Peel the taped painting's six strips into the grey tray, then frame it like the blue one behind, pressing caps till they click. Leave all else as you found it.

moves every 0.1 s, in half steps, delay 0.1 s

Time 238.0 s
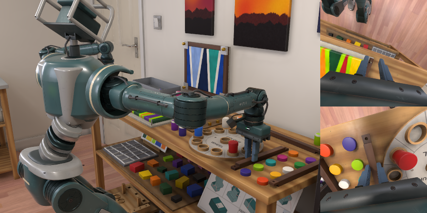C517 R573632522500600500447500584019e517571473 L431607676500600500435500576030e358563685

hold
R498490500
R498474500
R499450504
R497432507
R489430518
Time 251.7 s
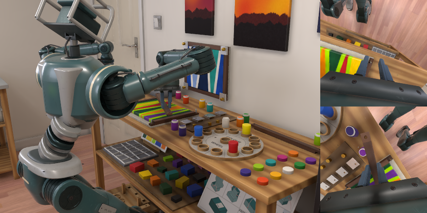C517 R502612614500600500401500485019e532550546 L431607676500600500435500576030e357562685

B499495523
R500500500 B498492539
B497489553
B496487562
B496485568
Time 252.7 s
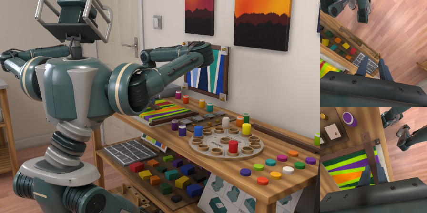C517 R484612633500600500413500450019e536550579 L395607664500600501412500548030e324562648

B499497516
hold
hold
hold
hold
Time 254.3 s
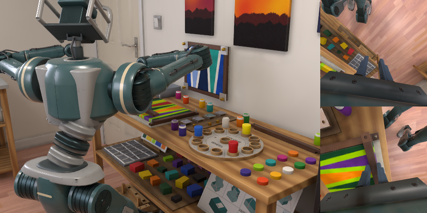C517 R479621635500600500416500446019e535554587 L391607662500600500410500544030e320562641

R482508491500500500500
R491510496
R498514498
R500516500
R500514500
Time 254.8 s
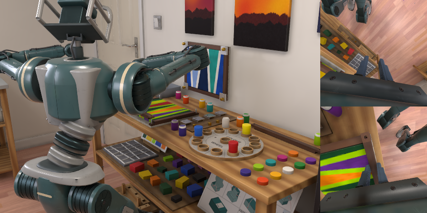C517 R475624632501600500416501446019e534555589 L391607662500600500410500544030e320562641

R500510498
R499508496500498500500
R499508496
R500508498498498498500
R498508498e491496508
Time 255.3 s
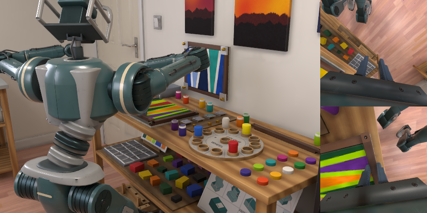C517 R475626632501600500416501446019e534556589 L391607662500600500410500544030e320562641

R496510501
hold
hold
hold
R498500500500498500510
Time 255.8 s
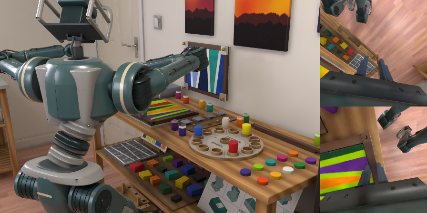C517 R475628633502600499416501446019e533556590 L391607662500600500410500544030e320562641

R498500500500498500508
hold
hold
R500492500
R502480498
R509466494
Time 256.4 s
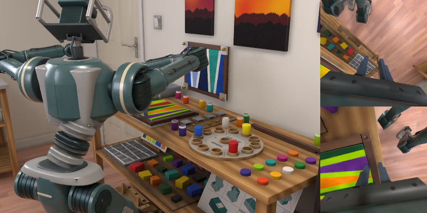C517 R474627632502600499416501445027e533555590 L391607662500600500410500544030e320562641

R518452490
R541452480500502500500
R567464467
R592482458e557498416
R610494456502500498500e558504401
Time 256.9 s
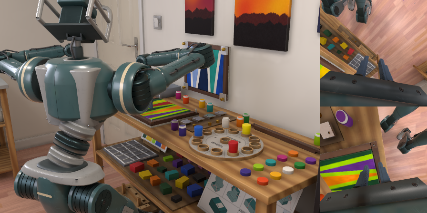C517 R483617628502600499416501446027e539552581 L391607662500600500410500544030e320562641

R618500457502502498500e551512396
R620500458
R620500456500502498500
R617500451501502496500
R613500443
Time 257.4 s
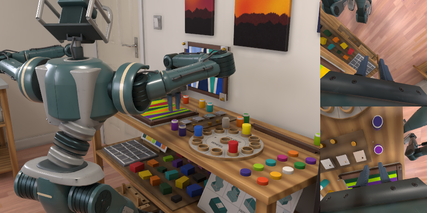C517 R518616615503600501415503447027e554557547 L391607662500600500410500544030e320562641

R609500434502500498500e507526391
R604500429502502498500
R602500427
R604500427501502496500
R606500428
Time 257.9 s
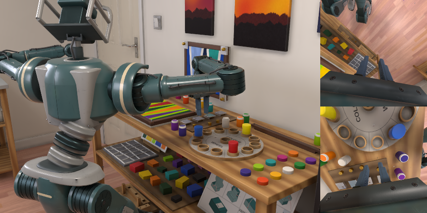C517 R546616596505600502415505448027e553566518 L391607662500600500410500544030e320562641

R607500430
R610500436502500498500
R612500439501502496500
R613498441501502496500
R613498441
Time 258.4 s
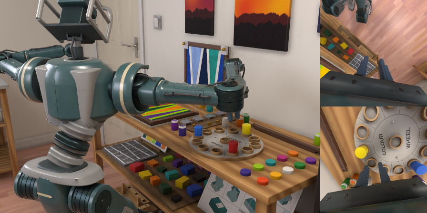C517 R573616580507600504414508449027e549572506 L391607662500600500410500544030e320562641

R615500441502502498500
R613500441
R613498443501502496500
R612502446
R606506449501500496500
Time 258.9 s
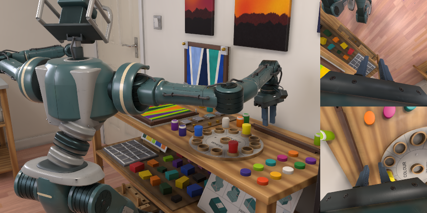C517 R606616562508600505413510451027e550571507 L391607662500600500410500544030e320562641

R593514455501500496500
R577522465e514484542
R556524475e512484540 Le500494498
R536520487502500498500
R520512496
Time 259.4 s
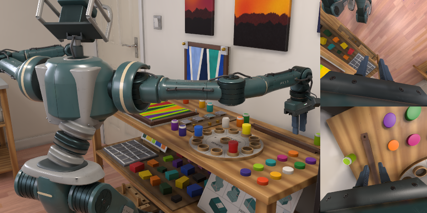C517 R625621551509599506413511451027e553568516 L391607662500600500410500544030e320561641

R508506500
hold
hold
hold
R500514502
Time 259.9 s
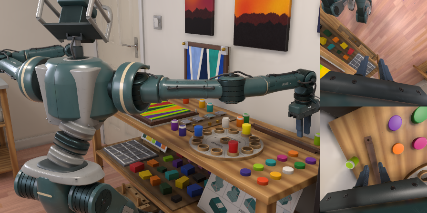C517 R628622550510599506414512451027e553568518 L391607662500600500410500544030e320561641

R501530504
R501538506
R501536506
R502530502
R502522502500500500473
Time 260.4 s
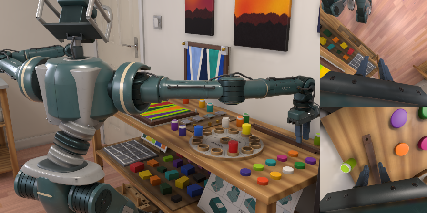C517 R628630551510599506414512451027e554570520 L391607662500600500410500544030e320561641

hold
hold
hold
hold
R498488500
R498472502
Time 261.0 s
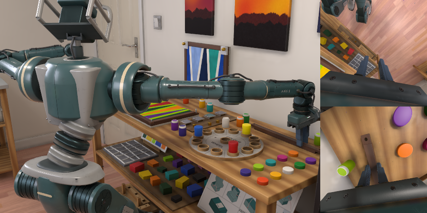C517 R628632551510599506414512451020e554570520 L391607662500600500410500544030e320561641

R499448504
R495430507
R485428517
R474438532
R454460556498500500500
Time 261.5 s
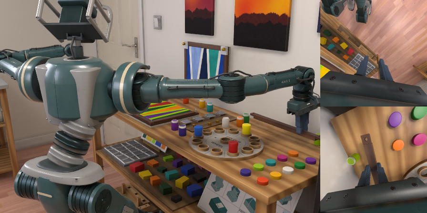C517 R627618553510599506414512451020e553568519 L391607662500600500410500544030e320561641

R436480580498500502500
R425492594
R420498601499498504500e503488514 Le500500498
R418500602e505484526
R418500602501498504500e507484535
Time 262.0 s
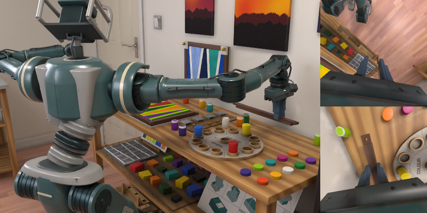C517 R610612575510599504414510451020e553566518 L391607662500600501410500544030e320561641

R416502602
R418500602500498502500
R418500602498498502500
R418500602499498504500
R418500602e498476576
